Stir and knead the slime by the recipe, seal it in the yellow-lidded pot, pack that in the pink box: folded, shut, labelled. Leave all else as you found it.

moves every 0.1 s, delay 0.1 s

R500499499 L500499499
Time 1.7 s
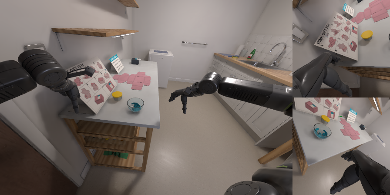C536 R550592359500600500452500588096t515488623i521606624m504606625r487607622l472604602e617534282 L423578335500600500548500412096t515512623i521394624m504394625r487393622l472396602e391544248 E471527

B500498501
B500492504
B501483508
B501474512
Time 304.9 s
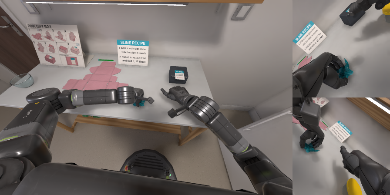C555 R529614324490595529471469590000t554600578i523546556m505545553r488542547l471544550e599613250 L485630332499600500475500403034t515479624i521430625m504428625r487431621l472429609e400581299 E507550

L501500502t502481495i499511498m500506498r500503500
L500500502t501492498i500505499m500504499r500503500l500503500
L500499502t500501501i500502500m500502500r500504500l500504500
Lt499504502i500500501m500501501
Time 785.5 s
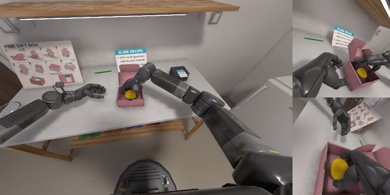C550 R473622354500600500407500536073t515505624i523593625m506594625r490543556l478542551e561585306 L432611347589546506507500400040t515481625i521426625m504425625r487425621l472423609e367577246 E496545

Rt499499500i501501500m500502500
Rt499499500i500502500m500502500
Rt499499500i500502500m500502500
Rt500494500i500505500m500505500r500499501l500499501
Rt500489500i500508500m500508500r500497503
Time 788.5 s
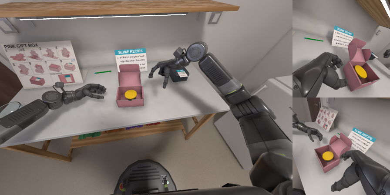C550 R513589350467590473437500577092t515493624i524600625m506601625r490540566l479539559e596580296 L431611347589546506507500400055t515488626i521416625m504421625r487423621l472423609e367577246 E496545

Lt499532483i500468484m500462485r500457485l495459478
Lt500518487i500484490r500471486l499473483
Lt501508493m500489493r500487492l502487489
Lt501503496r500495496l501493492
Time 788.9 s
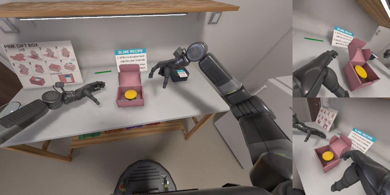C550 R513589350467590473437500577092t515493624i524600625m506601625r490540566l479539559e596579296 L431611347589546506507500400096t514534609i521371608m504372611r487373607l469380590e367577246 E496545

L504500499l500495494
L517507500
L533515502500499499500
R501499499 L542519503
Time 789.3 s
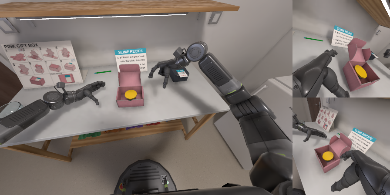C550 R513589350467591473437500577092t515493624i524600625m506601625r490540566l479539559e596580296 L436613347589546506507500400096t515536606i521370607m504369608r487369605l469375583e368580249 E496545

L542519502
L534515501
L527511501
L521509501
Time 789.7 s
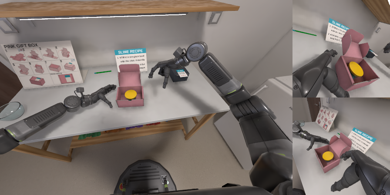C550 R513589350467590473436500577092t515493624i524600625m506601625r490540566l479539559e596579295 L451621348589545507507500400096t515536606i521370607m504369608r487369605l469375583e372583255 E496545

L519508501
L512506500
hold
hold
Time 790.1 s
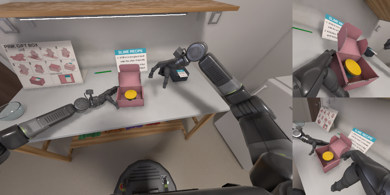C550 R513589350467590473437500577092t515493624i524600625m506601625r490540566l479539559e596579295 L457624349589545507508500400096t515536606i521370607m504369608r487369605l469375583e374584258 E496545

hold
L501499498500499501500t500496505i500506505m500506505r500505504l501504505
L501499497
L501499498i500501500r500505504l501503504
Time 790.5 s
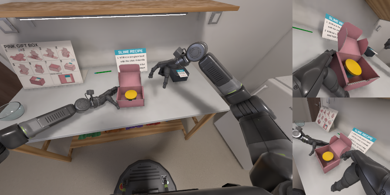C550 R513589350467590473437500577092t515493624i524600625m506601625r490540566l479539559e596579295 L457624349589546508509500400096t515533610i521374611m504374612r487373607l470378587e374582259 E496545

L501500500t500497503m500506504r500504504l501503504
L501499501t500497502m500505504r500504504l501504504
L501499502t500500499m500505504r500504504l501504504
L500499502t500502497i500499500m500505504r500505504l501504504
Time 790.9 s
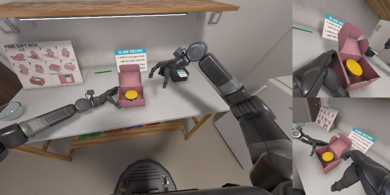C550 R513589350467590473437500577092t515493624i524600625m506601625r490540566l479539559e596579296 L458624349589546508509500400096t515531612i521372608m504380617r487378612l471382591e374582259 E496545

L500499502i500499499m500505503r500506504l501503503
Lm500505504r500506504l500504504
L500498501m500505504r500506504l500505504
Lt500498502m500501500r500499499l500501500
